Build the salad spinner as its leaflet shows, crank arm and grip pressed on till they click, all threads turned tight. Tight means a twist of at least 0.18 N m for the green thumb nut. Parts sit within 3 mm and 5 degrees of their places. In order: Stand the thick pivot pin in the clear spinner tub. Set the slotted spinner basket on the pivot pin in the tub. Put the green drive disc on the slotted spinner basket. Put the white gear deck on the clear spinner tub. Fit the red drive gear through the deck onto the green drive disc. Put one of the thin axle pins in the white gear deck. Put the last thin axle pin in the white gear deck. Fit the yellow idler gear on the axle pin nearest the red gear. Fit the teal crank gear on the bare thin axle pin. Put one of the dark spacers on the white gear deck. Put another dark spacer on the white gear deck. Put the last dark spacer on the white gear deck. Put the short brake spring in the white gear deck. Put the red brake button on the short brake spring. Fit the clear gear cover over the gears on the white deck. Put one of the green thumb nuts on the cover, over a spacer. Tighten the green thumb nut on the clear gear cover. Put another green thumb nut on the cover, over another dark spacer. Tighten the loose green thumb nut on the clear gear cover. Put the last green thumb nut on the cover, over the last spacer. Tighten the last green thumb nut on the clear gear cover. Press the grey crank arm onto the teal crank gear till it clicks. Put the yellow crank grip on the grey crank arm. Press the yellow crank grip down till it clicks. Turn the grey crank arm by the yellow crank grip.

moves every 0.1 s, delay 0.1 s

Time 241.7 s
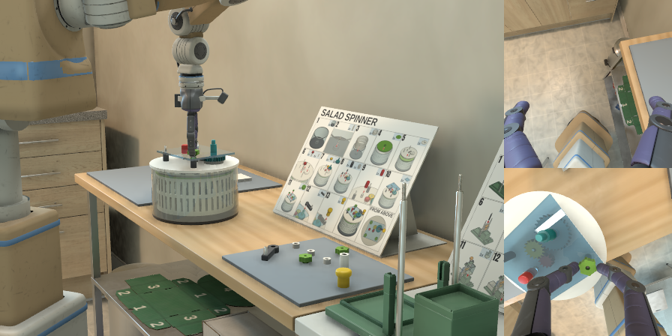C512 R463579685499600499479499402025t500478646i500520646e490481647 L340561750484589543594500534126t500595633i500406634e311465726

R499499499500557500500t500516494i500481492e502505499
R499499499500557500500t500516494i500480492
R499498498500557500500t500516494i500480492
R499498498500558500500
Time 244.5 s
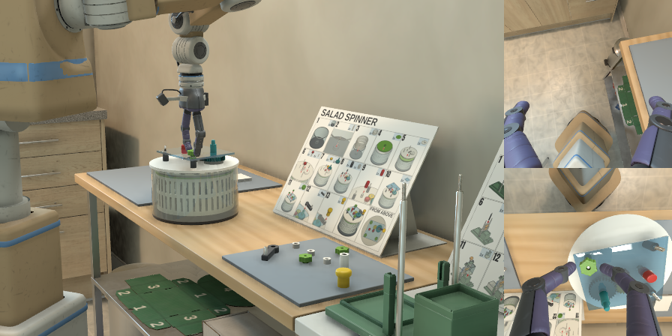C512 R463578685500600500440500580036t500473646i500526646e491483646 L340561750484589543594500534126t500595633i500406634e311466726

R499498499500442500500
R499499499500443500500
R499499499500442500500e497494504
R499498499500441500500
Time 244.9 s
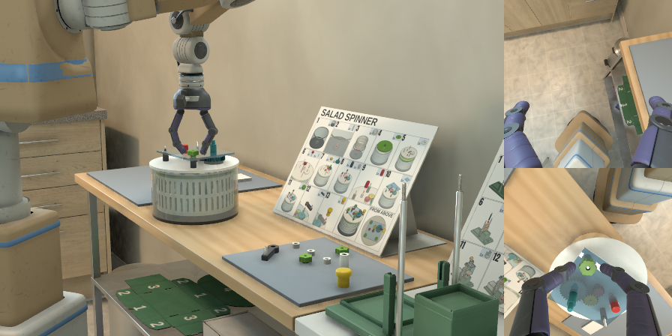C512 R463578685499600500400499508036t500473646i500526646e490481647 L340561750484589543594500534126t500595633i500406634e311466726

R499498499501442499500
R499499499501442499500e495492504
R499498499500442500500
R499498499500442500500e497499503
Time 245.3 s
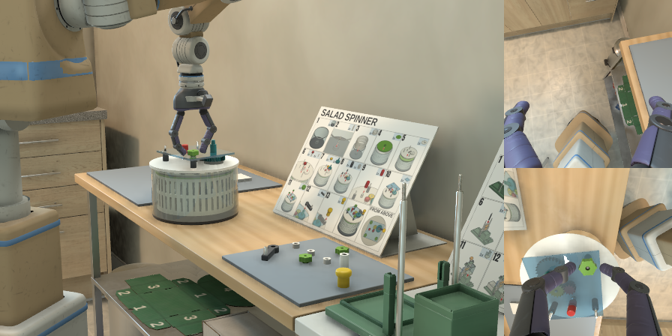C512 R463578685500600500427500431036t500473646i500526646e489478648 L340561750484589543594500534126t500595633i500406634e311466726

R499499499500442500500
R499499499500442500500
R499498499500442500500e499502502
R499498499500443499500
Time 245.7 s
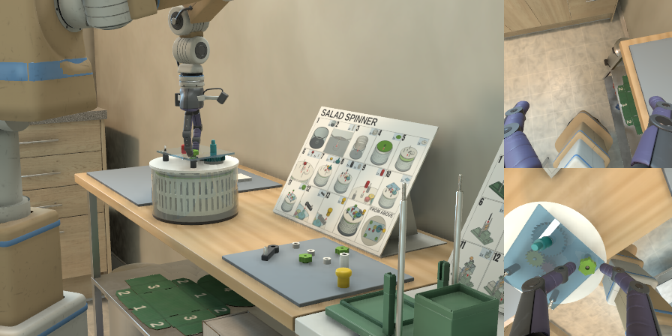C512 R463578685499600499502499400036t500473646i500526646e489478648 L340561750484589543594500534126t500595633i500406634e311466726

R499499499500446500500
R499499499500464500500
hold
hold
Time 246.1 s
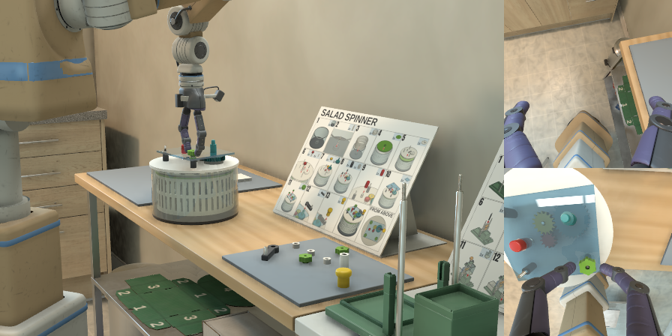C512 R463578685500600499552499414036t500473646i500526646e488477648 L340561750484589543594500534126t500595633i500406634e311466726

hold
R499499499501494500500t500504500i500496500
R499500499501489500500
Rt500504500i500496500
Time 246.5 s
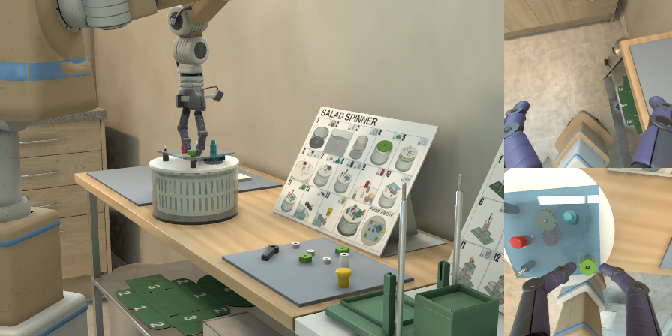C512 R463578685500600500556500417033t500475646i500525646e488477648 L340561750484589543594500534126t500595633i500406634e311466726

R499500500500502500500t500504500i500496500
R499499500500524500500t500504500i500496500
R499499499500546500500t500504500i500496500
R500499498500557500500t500501500i500501500
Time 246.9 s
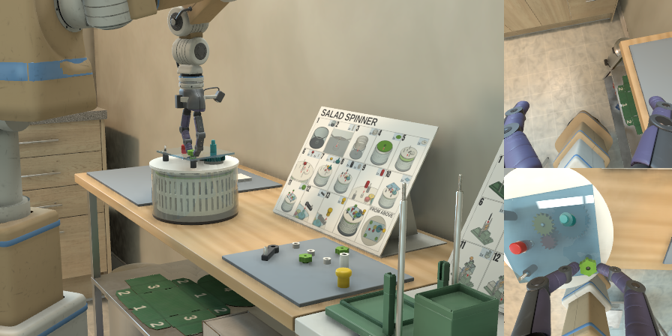C512 R463579685500600500530500404024t500479646i500521647e489479648 L340561750484589543594500534126t500595633i500406634e311466726

R499499498500558500500t500505498i500492497
R499499499500560500500t500511496i500484494e501505500
R499499499500559500500t500516494i500478491
R499498499500559500500i500480492
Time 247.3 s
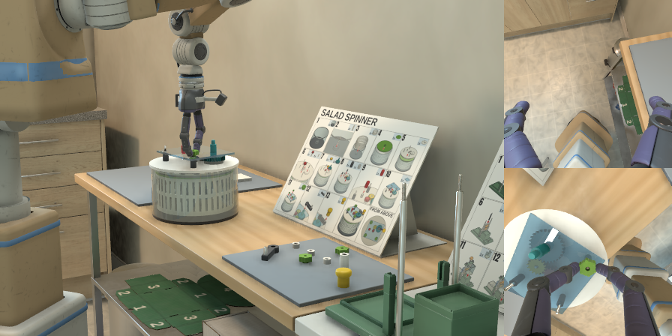C512 R463579685500600500448500415019t500482645i500517645e490482647 L340561750484589543594500534126t500595633i500406634e311466726

R499498499500560500500i500481493
R499499499500559501500t500514494
R499498499500559501500i500481492e500505500
R499498499500559500500
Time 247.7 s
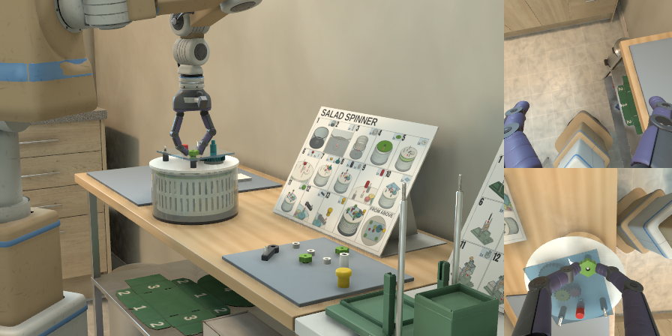C512 R463579685499600500401499483018t500482645i500517646e491485646 L340561750484589543594500534126t500595633i500406634e311466726

R499498499500560500500
R499498499500559500500
R499498499500559500500e499503502
R499498499500559500500e498496503
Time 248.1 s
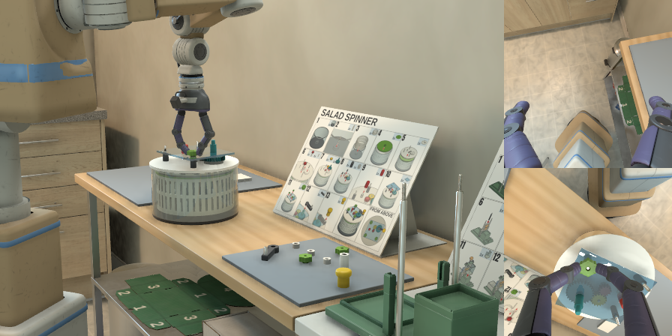C512 R463579685500600501422500563018t500482645i500517646e492487646 L340561750484589543594500534126t500595633i500406634e311466726

R499498499500560500500
R499498498500559500500
R499499498500559500500e499498502
R499498499500560500500
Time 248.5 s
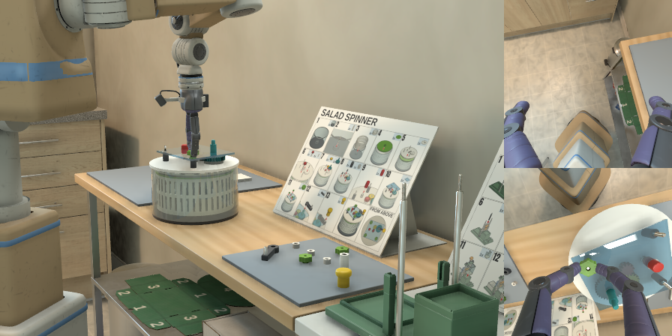C512 R463579685500600500499500600018t500483645i500517646e491487646 L340561750484589543594500534126t500595633i500406634e311466726

R499498499500555500500t500510496i500485494e499500502
R499498499500536500500t500503499i500495499
R499497499500514500500t500499500i500501500
Rt500497500i500503500
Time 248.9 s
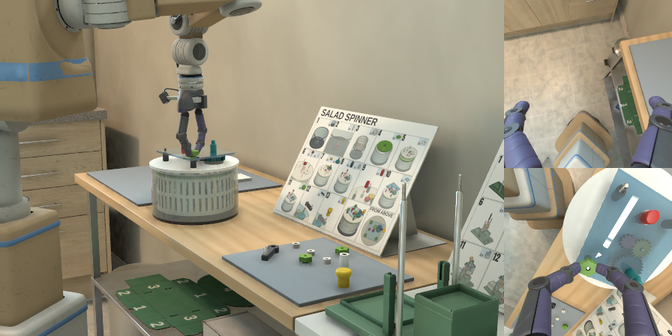C512 R463579685501600500549500587020t500481645i500518646e491487646 L340561750484589543594500534126t500595633i500406634e311466726

R499497498t500495500i500505500
R499497498t500493500i500507500
R499497499501496500500
R499498500501477500500t500497501
